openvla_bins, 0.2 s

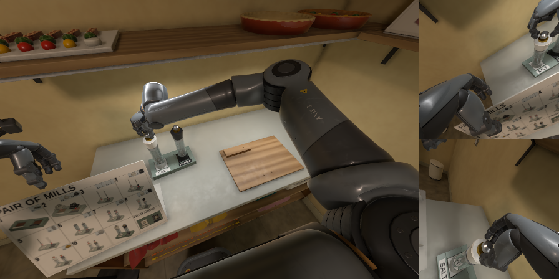R -266 -23 595, 0 67 74, -89 -33 31, 31, tips 17 23 124, 26 71 125, 6 70 124, -13 40 67. L -448 98 384, 18 86 48, 50 34 -80, 59, tips 17 -9 124, 27 -85 125, 6 -85 125, -16 -85 121. Base. Head -16 47. Camera 684, 0 -68 -73

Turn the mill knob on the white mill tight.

129 127 129 129 90 86 83 128 128 128 128 128 128 128 128 128 128 128 128 128 128 128 128 128 128 159 128 128 128 128 128 128 128 128 128 128 128 128 128 128 128 128 128
